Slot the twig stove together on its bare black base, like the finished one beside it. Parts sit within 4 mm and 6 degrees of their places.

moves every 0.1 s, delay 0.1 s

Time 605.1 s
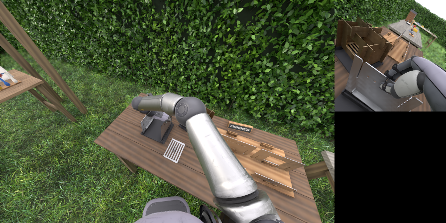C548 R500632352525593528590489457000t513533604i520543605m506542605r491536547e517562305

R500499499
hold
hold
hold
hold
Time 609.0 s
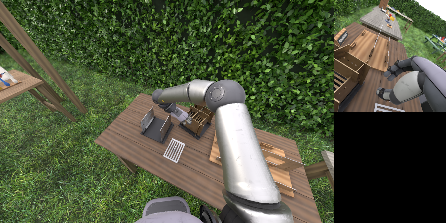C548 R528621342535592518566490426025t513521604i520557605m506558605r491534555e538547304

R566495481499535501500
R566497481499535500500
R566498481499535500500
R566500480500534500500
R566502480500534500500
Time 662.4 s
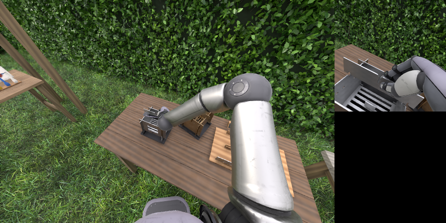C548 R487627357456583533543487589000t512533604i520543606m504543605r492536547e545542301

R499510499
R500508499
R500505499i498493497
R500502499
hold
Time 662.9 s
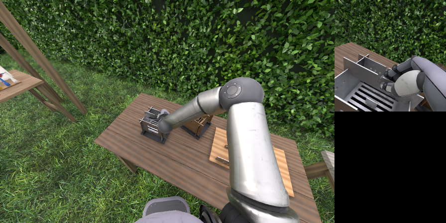C548 R487632357456583533543487589000t512533604i520543605m504543605r492536547e544545303

hold
hold
R499500499
hold
R498500499
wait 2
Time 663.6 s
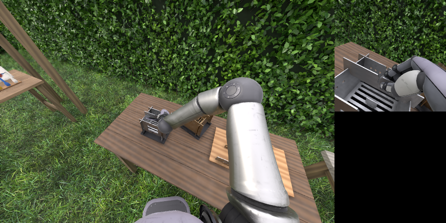C548 R487632357456583533543487589000t512533604i520543605m504543605r492536546e544545303

hold
Rt501507498i499496499m500497499
R499499499t500499500i500499500m500499500
R499498499t500498500i500501500m500501500
R499496499t500498500i500505501m500503500
R499488499t500497500i500505500m500504500
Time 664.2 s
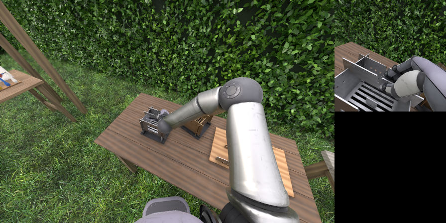C548 R487632357456583533543487589001t512531605i520544606m504544606r492536547e544545303

R502480498500501500500t500493500i500511501m500509500r500499502e507487493
R513475491499506500500t500489500i500514500m500514500r500498505e514481489
R526475482498513501500i500510499m501511499r500498506
R535482476497522502500r500499505
R537491474495530503500r500500504
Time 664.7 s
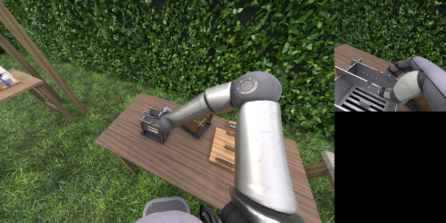C548 R492624354458584536551489585026t512520605i520559606m505558605r492534552e548540300

R535497475494535503500
R534501477494537503500
R533502477494537502500r500500501
R533503477494537502500
R533503477494537502500
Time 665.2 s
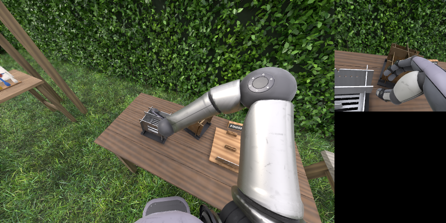C548 R508623344475585546586498550028t512519605i520560605m505559605r492534555e550536297

R533504477494537503500
R533504478494537503500
R533505478494537503500
R533505479494537503500
R532506479494537503500
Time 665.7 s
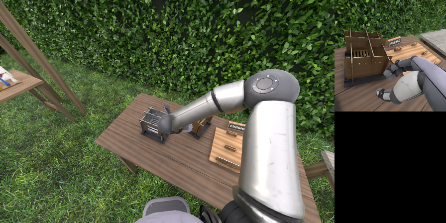C548 R523625335497589546600505498028t512519605i520560605m505559605r492534555e552537297

R532506479494537503500
R532506479494536503500
R533507479494536503500
R533507479494536503500
R533508480494537503500
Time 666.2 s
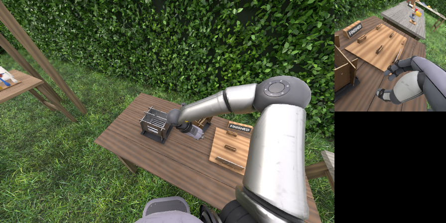C548 R538628326514593535584507446028t512519605i520560605m505559605r492534555e560540297

R532508480494537503500
R533509480494537503500
R533509480494536503500
R533510480494536503500
R533510480494536503500
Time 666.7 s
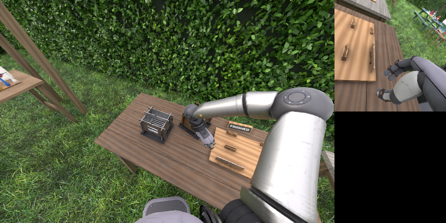C548 R552632316524596516543504410028t512519605i520560605m505559605r492534555e573545293

R533511481494536503500
R532512481494536503500e534520479
R532514481494536503500
R533516481494536503500
R535521479494535503500
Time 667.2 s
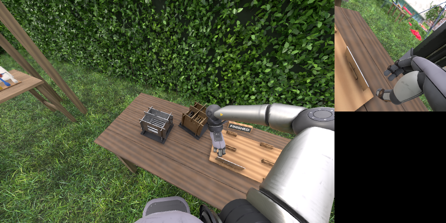C548 R567637308521598494491496400028t512519605i520560605m505559605r492534555e587553285

R535526479495531502500
R528529483496522501500
R519528489498512500500
R508519494
R502509498500501500500
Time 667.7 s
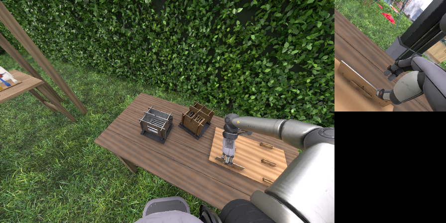C548 R578649301515597482457490410028t512519605i520560605m505559605r492534555e596561277

hold
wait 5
R499499500
hold
hold
R499505502t500505500i499495500m500496500
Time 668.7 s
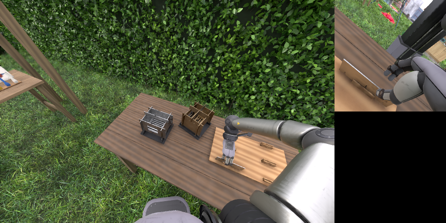C548 R579650300514597482457490410028t512519605i520560605m505559605r492534555e596563278

R499511503
R499517503t500505500i500495500m500496500
R500519502t500504500i500495500m500496500
R500518501t500504500i500495500m500496500
R500513500t500504500i500495500m500496500
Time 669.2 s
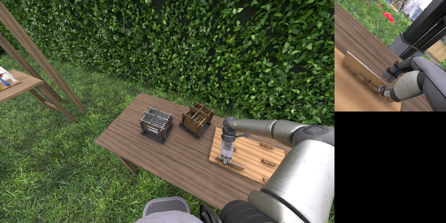C548 R579656301514597482457489410015t512525605i520553605m505554605r492534555e594565281

R499507500t500505500i500495500m500496500
Rt500505500i500495500m500496500
Rt500505500i500495500m500496500
R499500499t500505500i500494500m500495500
Rt500505500i500497500m500495500
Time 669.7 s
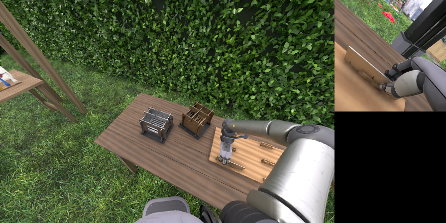C548 R579659302514597482457490410002t513532605i520546606m505547605r492534555e593566283

Rt500502500i499499499m500495500
Rt500505498i499495498m500499499
Rt501511496i499494498m500498498r500500498
Rt502516493i498492497m500496497
Rr500500497
R499495500
